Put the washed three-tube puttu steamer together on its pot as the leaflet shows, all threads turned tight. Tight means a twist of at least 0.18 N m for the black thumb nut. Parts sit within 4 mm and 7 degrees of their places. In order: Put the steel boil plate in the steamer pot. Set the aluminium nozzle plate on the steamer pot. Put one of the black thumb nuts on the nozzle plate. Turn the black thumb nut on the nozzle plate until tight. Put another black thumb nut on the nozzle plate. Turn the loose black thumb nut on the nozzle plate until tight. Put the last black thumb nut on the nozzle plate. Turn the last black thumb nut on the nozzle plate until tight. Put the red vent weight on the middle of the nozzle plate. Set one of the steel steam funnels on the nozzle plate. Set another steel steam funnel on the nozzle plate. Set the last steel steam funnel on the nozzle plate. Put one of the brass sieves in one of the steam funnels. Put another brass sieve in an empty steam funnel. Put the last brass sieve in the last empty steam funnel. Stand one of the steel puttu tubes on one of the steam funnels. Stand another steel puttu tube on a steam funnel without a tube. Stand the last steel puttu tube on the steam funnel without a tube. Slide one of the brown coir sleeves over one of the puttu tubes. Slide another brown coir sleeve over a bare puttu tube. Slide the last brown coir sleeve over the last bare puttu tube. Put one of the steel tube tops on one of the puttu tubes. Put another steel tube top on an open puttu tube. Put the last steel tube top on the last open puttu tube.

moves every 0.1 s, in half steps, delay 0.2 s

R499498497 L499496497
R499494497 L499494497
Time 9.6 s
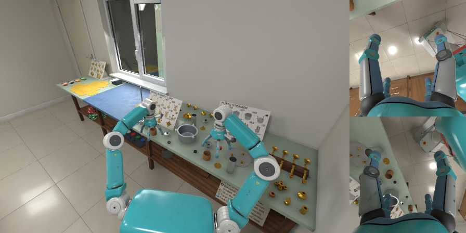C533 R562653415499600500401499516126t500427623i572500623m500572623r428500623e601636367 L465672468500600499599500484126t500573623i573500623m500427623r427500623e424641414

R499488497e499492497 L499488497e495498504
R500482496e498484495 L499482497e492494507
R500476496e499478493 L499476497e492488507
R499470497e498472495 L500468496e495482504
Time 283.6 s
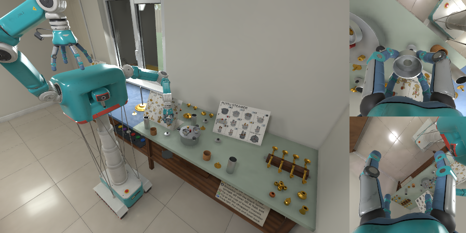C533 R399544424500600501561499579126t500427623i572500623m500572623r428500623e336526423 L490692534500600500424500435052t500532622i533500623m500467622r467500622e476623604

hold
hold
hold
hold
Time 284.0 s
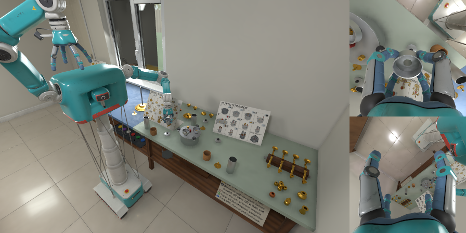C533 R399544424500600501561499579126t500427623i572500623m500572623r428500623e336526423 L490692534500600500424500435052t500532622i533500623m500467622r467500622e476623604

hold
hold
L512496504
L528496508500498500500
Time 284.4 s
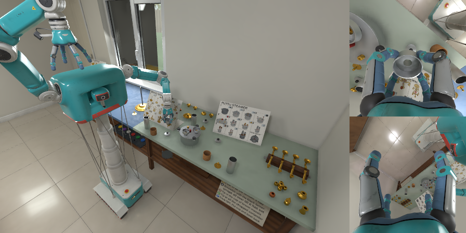C533 R398544425500600501561499579126t500427623i572500623m500572623r428500623e336526423 L490692534500600500424500435052t500532622i533500623m500467622r467500622e476623604

L551494516500492500500
L569494519500484500500
L590496523500474500500
L601498527500466500500
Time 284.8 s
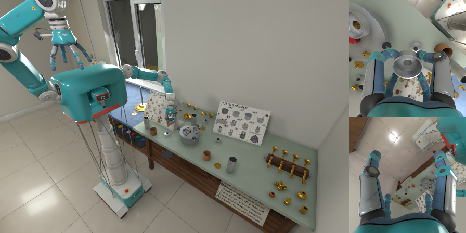C533 R398544425500600501561499579126t500427623i572500623m500572623r428500623e336526423 L498691537500600500427500432052t500532622i533500623m500467622r467500622e476622604

L604500531501466498500
L599504528501470498500
L579512522501480498500
L555516516501490498500
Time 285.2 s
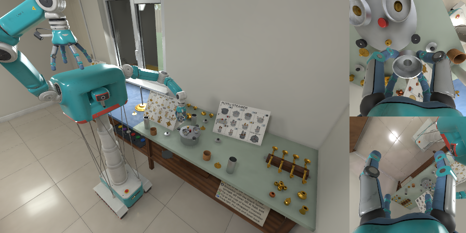C533 R398544425500600501561499579126t500427623i572500623m500572623r428500623e336526423 L520692542499600500445500417052t500532622i533500623m500467622r467500622e478622600

L533516511
L515514506
L505508503
hold
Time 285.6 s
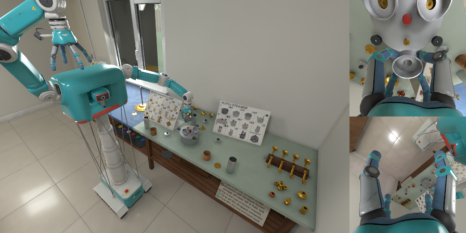C533 R398544424500600501561499579126t500427623i572500623m500572623r428500623e336526423 L532696545500600500451500413052t500532622i533500623m500467622r467500622e480624593

hold
hold
L503500486
L507504470
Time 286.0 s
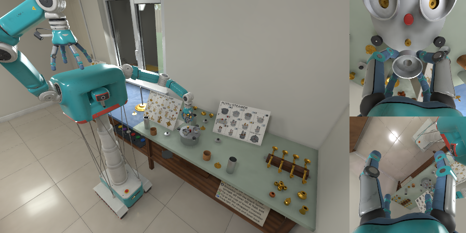C533 R398544424500600501561499579126t500427623i572500623m500572623r428500623e336526423 L532697545500600500451500413052t500532622i533500623m500467622r467500622e480624592

L505508469
L504510480
L501512489
L499512497
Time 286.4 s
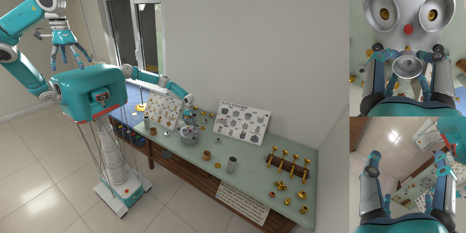C533 R398544424500600501561499579126t500427623i572500623m500572623r428500623e336526423 L533699540500600501451500413052t500532622i533500623m500467622r467500622e481626587

L498512499
L498512499
L498514499
L499516502
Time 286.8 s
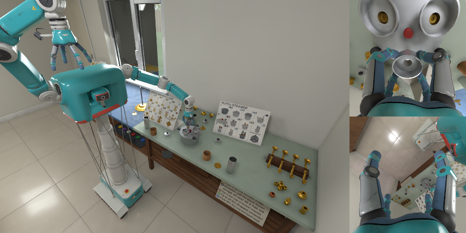C533 R398544425500600501561499579126t500427623i572500623m500572623r428500623e336526423 L534702539500600500451500413052t500532622i533500623m500467622r467500622e480628584

L499508502
hold
hold
L499504502
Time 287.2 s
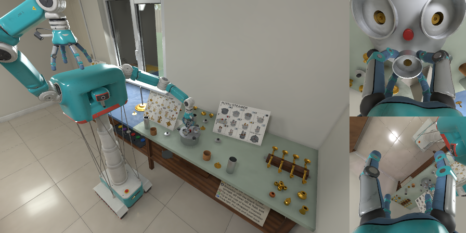C533 R398544425500600501561499579126t500427623i572500623m500572623r428500623e336526423 L534705539500600500451500413052t500532622i533500623m500467622r467500622e480629583

L499510502
L497514501
L498512499
hold
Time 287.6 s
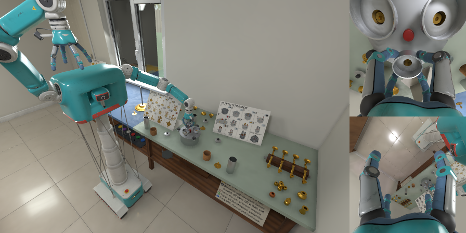C533 R398544425500600501561499579126t500427623i572500623m500572623r428500623e336526423 L534707539500600500451500413052t500532622i533500623m500467622r467500622e480630582

L499502502
hold
hold
Lt500486495i479499493m500521493r521499493
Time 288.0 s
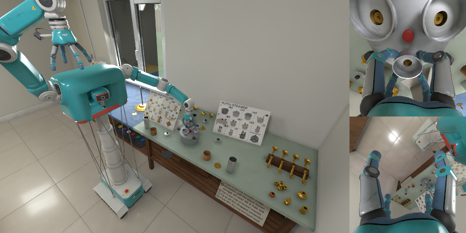C533 R398544425500600501561499579126t500427623i572500623m500572623r428500623e336526423 L534708539500600500451500413052t500532622i533500622m500467622r467500622e480631581

Lt500500499i499500500m500501500r501500500
Lt500501500i501500500m500499500r499500500
Lt500502500i502500500m500498500r498500500
Lt500503500i503500500m500497500r497500500
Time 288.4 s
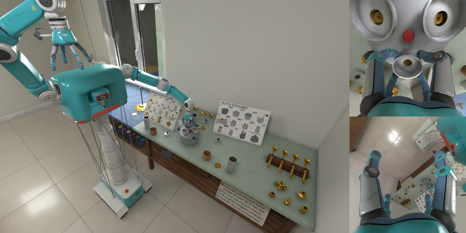C533 R398544425500600501561499579126t500427623i572500623m500572623r428500623e336526423 L534708539500600500451500413055t500534622i534500623m500466623r466500623e480631581

Lt500508500i508500500m500492500r492500500
Lt500512500i511500500m500489500r489500500
Lt500509500
Lt500505500
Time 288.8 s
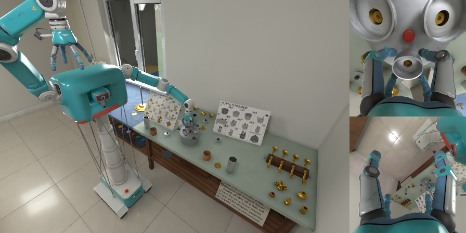C533 R398544425500600501561499579126t500427623i572500623m500572623r428500623e336526423 L534708539500600500451500413066t500540622i539500623m500461623r461500623e480631581

R497498501
hold
hold
hold
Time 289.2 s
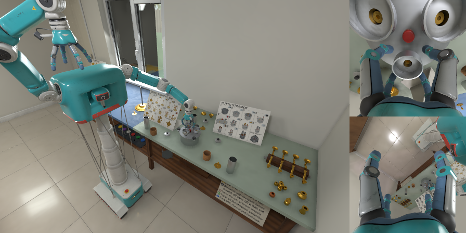C533 R398544424500600501561499579126t500427623i572500623m500572623r428500623e336526423 L534708539500600500451500413080t500547622i546500623m500454623r454500623e480631581

hold
L498490499
L498480499
L499462502500498500500
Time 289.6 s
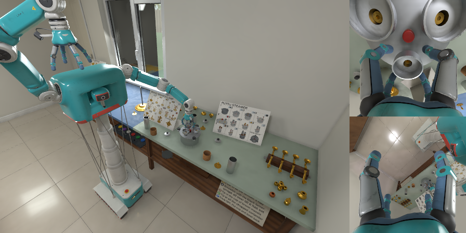C533 R398544424500600501561499579126t500427623i572500623m500572623r428500623e336526423 L534708539500600500451500413080t500547622i546500623m500453623r454500623e480631581

L499444502499494502500
L499424502497482501500
L500408500498466499500
L500406500500460500500
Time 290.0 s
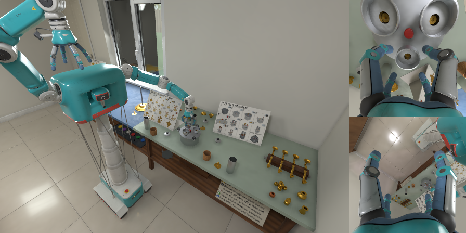C533 R398544424500600501561499579126t500427623i572500623m500572623r428500623e336526423 L534699539500600500454500411080t500547622i546500623m500453623r454500623e481627584

L498418499500468500500
L497438501500480500500t500500501
L499456502
L499474502499498502500
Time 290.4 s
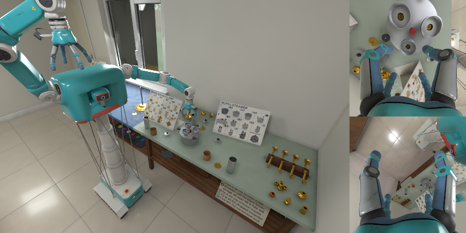C533 R398544424500600501561499579126t500427623i572500623m500572623r428500623e336526423 L534680539501600500478500402080t500547622i546500623m500453623r454500623e482619590

L498488499
hold
hold
L499498502
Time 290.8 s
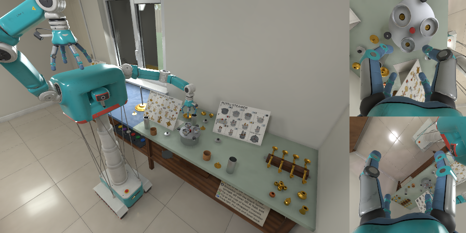C533 R398544424500600501561499579126t500427623i572500623m500572623r428500623e336526423 L534676539500600500480499402080t500547623i546500623m500453623r454500623e483616591

R499496502 L498498504 B498500499
B492500499
L498496504 B484500499
R492496507 B475500499
B466500500
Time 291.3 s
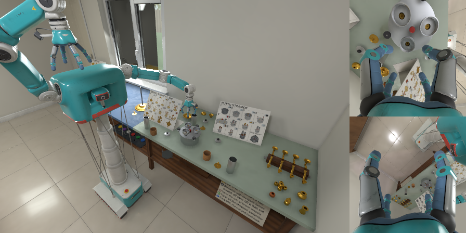C533 R398544425500600501561499579126t500427623i572500623m500572623r428500623e335526424 L533676540499600500480500402080t500547623i546500623m500453623r454500623e481616592

B459500500
B452500500
B445500500
B440500500
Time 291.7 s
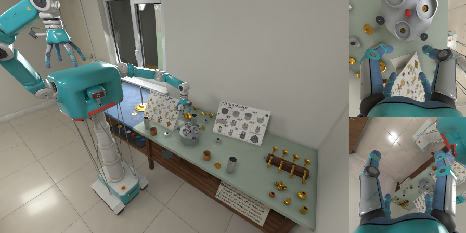C533 R386544434500600501561499579126t500427623i572500623m500572623r428500623e323526432 L521676549500600500480500402080t500547623i546500623m500453623r454500623e470616601

B436500500
B433500500
B432500500
B432500500
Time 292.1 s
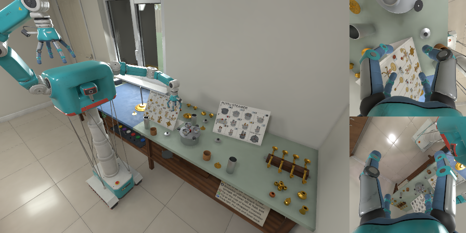C533 R365544450500600501561499579126t500427623i572500623m500572623r428500623e303526448 L501676565500600500480500402080t500547623i546500623m500453623r454500623e450616616

B432500500
B434500500
B437500500
B441500500
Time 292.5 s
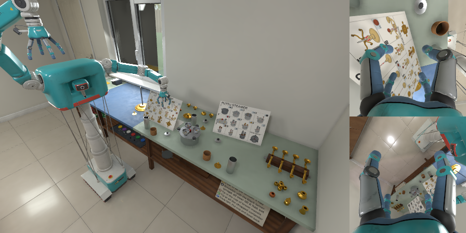C533 R342544469500600501561499579126t500427623i572500623m500572623r428500623e279526467 L477676583500600500480499402080t500547623i546500623m500453623r454500623e426616635

B447500500
B453500500
B461500501
B469500501
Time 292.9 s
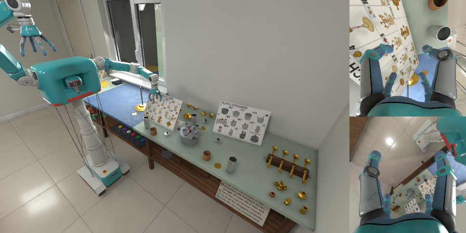C533 R321543485500600501561499579126t500427623i572500623m500572623r428500623e258526483 L456676599500600499480499402080t500547623i546500623m500453623r454500623e405616651

B477500501
B486500501
hold
hold
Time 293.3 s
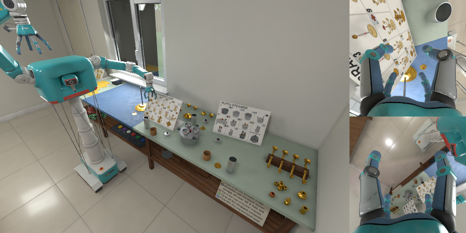C533 R309543494501600501561499579126t500427623i572500623m500572623r428500623e247526491 L445676608500600499480499402080t500547623i546500623m500453623r454500623e394616659

hold
hold
hold
hold
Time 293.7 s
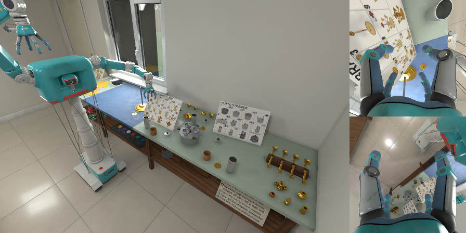C533 R309544494500600501561499579126t500427623i572500623m500572623r428500623e246526492 L444676608500600500480500402080t500547623i546500623m500453623r454500623e393616660

hold
hold
hold
hold
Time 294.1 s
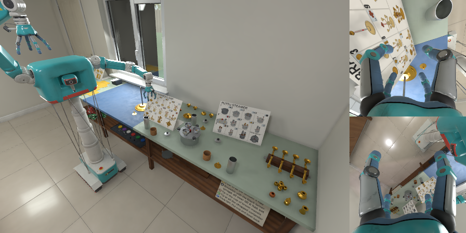C533 R309544494500600501561499579126t500427623i572500623m500572623r428500623e246526492 L444676608500600500480499402080t500547623i546500623m500453623r454500623e393616660

L490488501
L481484501
L462494502500498500500
L440512502
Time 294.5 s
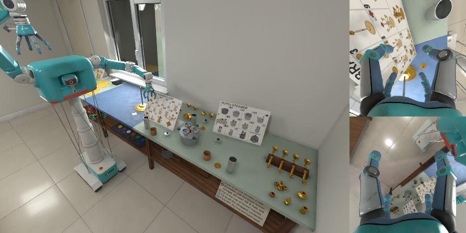C533 R309544494500600501561499579126t500427623i572500623m500572623r428500623e246526492 L443675608500600500480499402080t500547623i546500623m500453623r454500623e393615661

L422532501500494500500
L410550504500492500500
L407558512500490500500
L410560520499488502500
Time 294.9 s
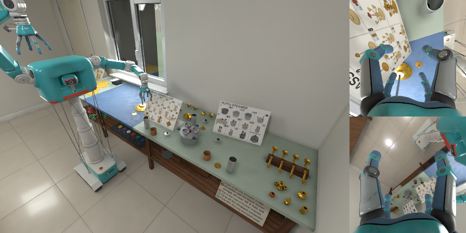C533 R309544494500600501561499579126t500427623i572500623m500572623r428500623e246526492 L431678609500600500483500402080t500547623i546500623m500453623r454500623e391616668

L417560532499488502500
L422562544500488500500
L430562558500488500500
L435564570500490500500
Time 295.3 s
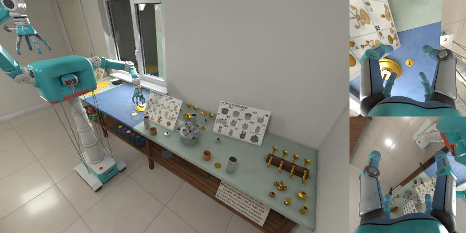C533 R309544494500600501561499579126t500427623i572500623m500572623r428500623e246526492 L412692613500600500491500400080t500547623i546500623m500453623r454500623e385620678

L442566573500492500500
L448566567500494500500
L460562553500496500500
L474554536
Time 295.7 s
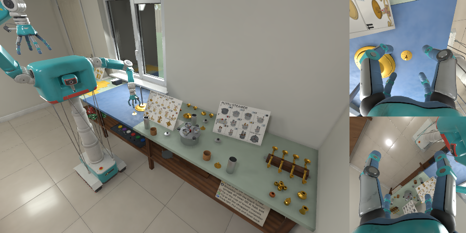C533 R309544494500600501561499579126t500427623i572500623m500572623r428500623e246526492 L398707627500600500499500400080t500547623i546500623m500453623r454500623e377621689

L487538520
L494524508
L499512502
hold
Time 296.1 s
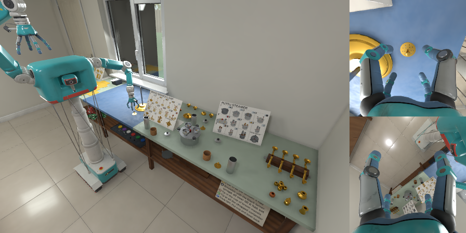C533 R309544494500600501561499579126t500427623i572500623m500572623r428500623e246526492 L391719636500600500501500400080t500547623i546500623m500453623r454500623e373625693

hold
hold
hold
hold
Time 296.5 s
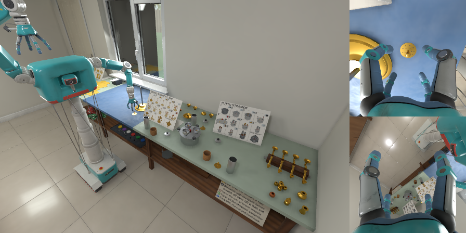C533 R309544494500600501561499579126t500427623i572500623m500572623r428500623e246526492 L391721636500600500501500400080t500547623i546500623m500453623r454500623e372626693

hold
hold
L497506501t500492500i491500501m500509501r509500501
L497518501t500488500i488500501m500512501r512500501
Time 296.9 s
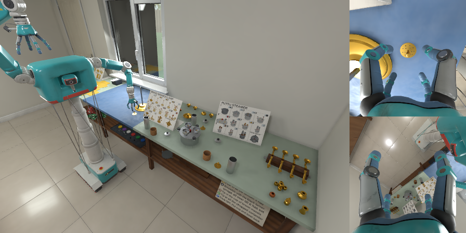C533 R309544494500600501561499579126t500427623i572500623m500572623r428500623e246526492 L391721636500600500501500400080t500547623i546500623m500453623r454500623e372626693

L496528503t500488500i488500500m500512500r512500500
L496532503t500488500i488500500m500512500r512500500
L497536501t500487500i487500500m500513500r513500500
L497534501t500489500i488500500m500512500r512500500
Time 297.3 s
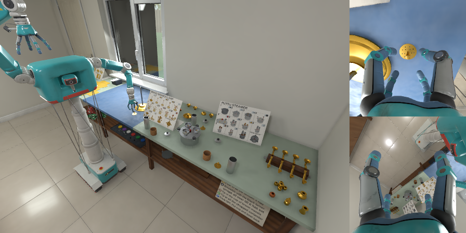C533 R309544494500600501561499579126t500427623i572500623m500572623r428500623e246526492 L391725636500600500501500400060t500536624i537500624m500463623r463500624e372629692

L497522501t500492498i489500497m500511497r511500497
L500508500t500497500i496500500m500503500r503500500
Lt500493497i490500496m500510496r510500496
Lt500485494i480500491m500519491r520500491
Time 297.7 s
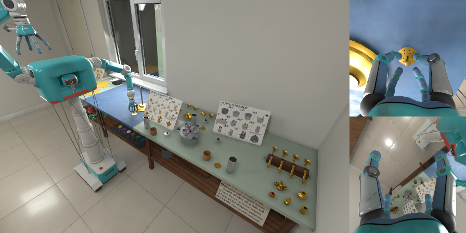C533 R309544494500600501561499579126t500427623i572500623m500572623r428500623e246526492 L391732636500600500501500400033t500523623i523500623m500476623r477500623e371634690

Lt500498499i496500499m500503499r503500499
L500496500t500506503i507500504m500493504r493500504
Lt500510504i512500505m500488506r488500505
Lt500500502i501500503m500499503r499500503
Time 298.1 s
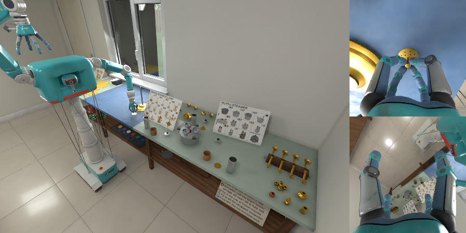C533 R309544494500600501561499579126t500427623i572500623m500572623r428500623e246526492 L391732636500600500501500400011t500513620i511500619m500489618r488500618e371634690

hold
L497496501t500494500i494500500m500505500r505500500
Lt500495500i493500500m500506500r506500500
Lt500495500i494500500m500506500r506500500
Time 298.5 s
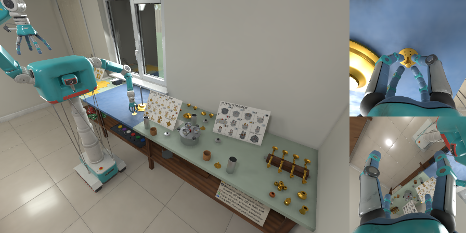C533 R309544494500600501561499579126t500427623i572500623m500572623r428500623e246526492 L391732636500600500501500400024t500519623i518500624m500482623r481500624e371634690

Lt500495500i494500500m500506500r506500500
Lt500495500i493500499m500506499r506500499
Li497500499m500506499r503500499
Lt500496498i492500496m500506497r507500497
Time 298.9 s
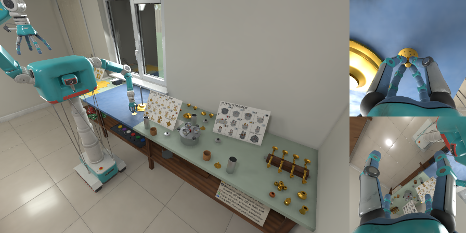C533 R309544494500600501561499579126t500427623i572500623m500572623r428500623e246526492 L391732636500600500501500400012t500513623i512500624m500488624r487500624e371634690

Lt500486490i478500485m500521486r522500486
Lt500477483i467500473m500532474r533500474
L500498500t500474480i464500467m500535469r536500468
Li465500468
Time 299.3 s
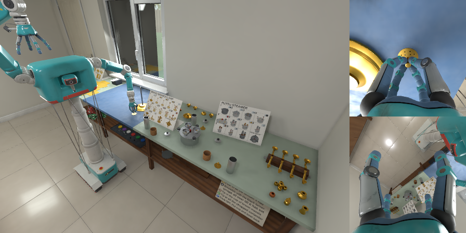C533 R309544494500600501561499579126t500427623i572500623m500572623r428500623e246526492 L391732636500600500501500400008t500511623i510500624m500490623r489500624e371634690

Li465500469
Lt500476482
hold
hold
